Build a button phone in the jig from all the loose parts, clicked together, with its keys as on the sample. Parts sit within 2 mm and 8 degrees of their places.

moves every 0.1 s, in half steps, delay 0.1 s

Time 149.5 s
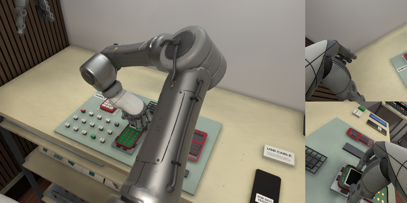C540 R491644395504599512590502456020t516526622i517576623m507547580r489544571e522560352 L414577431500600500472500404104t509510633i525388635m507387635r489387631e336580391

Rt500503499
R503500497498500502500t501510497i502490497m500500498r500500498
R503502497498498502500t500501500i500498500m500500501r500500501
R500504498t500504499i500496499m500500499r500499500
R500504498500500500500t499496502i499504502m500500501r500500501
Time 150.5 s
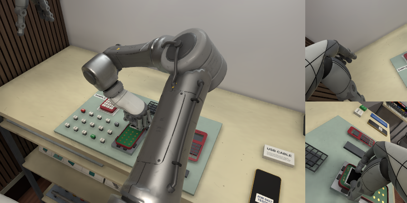C540 R492645395502600509590502457010t517532622i518569623m507547580r489544571e523561353 L414577431500600500472500404104t509510633i525388635m507387635r489387631e336580391

Ri499503502
Ri499504502
Rt500498501
R500506498
Ri499505503
Rt500497501
R502504498i499505503
R502498498t499497501
R504490501i499506503
R506484499t500500501
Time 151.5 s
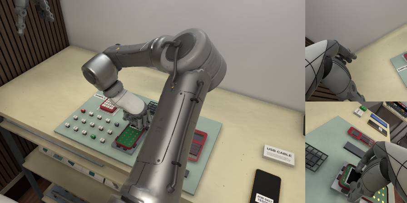C540 R492645395502600509590502457014t516529622i518571624m507547580r489544571e522561353 L414577431500600500472500404104t509510633i525388635m507387635r489387631e336580391

R506480501t500499500i499503500
R509486512502500498500t500496499i500502498
R515496526504502499500t499493499i500505498
R520504537504502499500t498491500i499507499
R523504544505502497500
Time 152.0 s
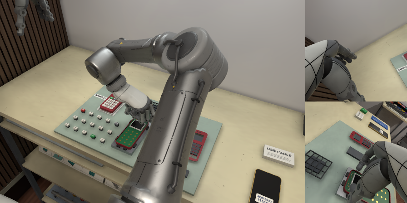C540 R494642400502599510590502456023t515524622i517578624m507547580r489544571e523560352 L414577431500600500472500404104t509510633i525388635m507387635r489387631e336580391

R524502547507502497500
R528500547509502496500i500501500
R527500545507502495500
R523498542507502497500
R520500537507502497500
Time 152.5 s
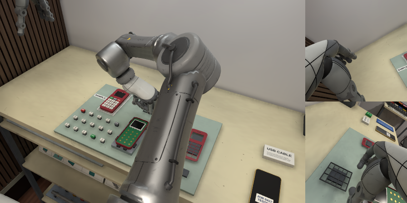C540 R501643413506599514589502455030t514519623i516583624m507547580r489544571e520564355 L414577431500600500472500404104t509510633i525388635m507387635r489387631e336580391

R516502528507500497500
R510508519
R508514510
R505518505
R505516503
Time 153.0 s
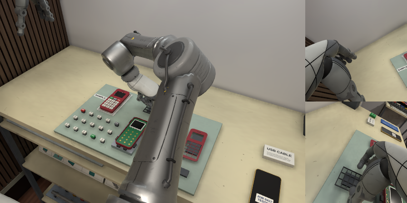C540 R504646420507598517589502454030t514519623i516583624m507547580r489544571e519568357 L414577431500600500472500404104t509510633i525388635m507387635r489387631e336580391

R504508501
hold
hold
R500502498
R500506498
R500508498e490506506
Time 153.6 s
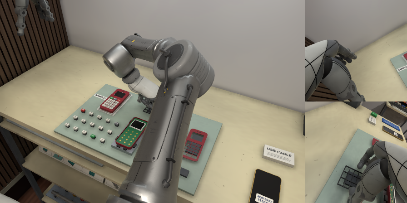C540 R505648421507598518589502454030t514519623i516583624m507547580r489544571e519569358 L414577431500600500472500404104t509510633i525388635m507387635r489387631e336580391

R500508498
hold
hold
hold
Rt500503500i500497500
Rt500501500i500498500
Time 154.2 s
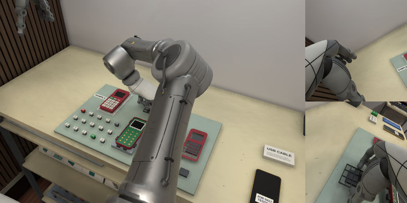C540 R505649421507598518589502454030t514519623i516583624m507547580r489544571e518570358 L414577431500600500472500404104t509510633i525388635m507387635r489387631e336580391

Rt500504499i500496499m500500498r500500498
Rt500504499i501496499m500500496r500500497
Rt500505499i501495499r500500497
Rt500504499m500500497r500500497
Rt500504499m500500497r500500497
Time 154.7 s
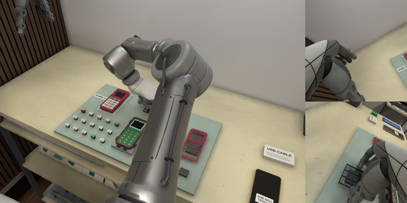C540 R505649421507598518589502454027t515521622i517581623m507547576r489544568e518570358 L414577431500600500472500404104t509510633i525388635m507387635r489387631e336580391

Rt500505499i500495499m500500497r500500497
Rt500505500m500500497r500500497
Rt500505500m500500497r500501497
hold
Rt500505499m500501498
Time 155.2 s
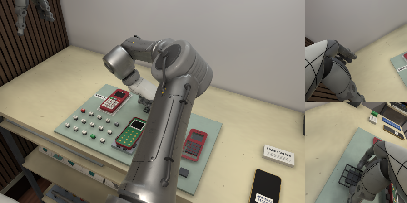C540 R505649421507598518589502454027t515521622i517580623m507547571r489544563e518570358 L414577431500600500472500404104t509510633i525388635m507387635r489387631e336580391

R500496498t500505499r500501499
R500492498
R503490497
R503492497
hold
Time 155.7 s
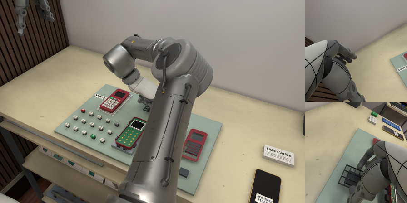C540 R505648421507598518589502454027t515521622i517580623m507548570r489546562e518569358 L414577431500600500472500404104t509510633i525388635m507387635r489387631e336580391

hold
R500498498
hold
R499492494
R496482489504500499500
R493474486507500497500
R493472486507500495500
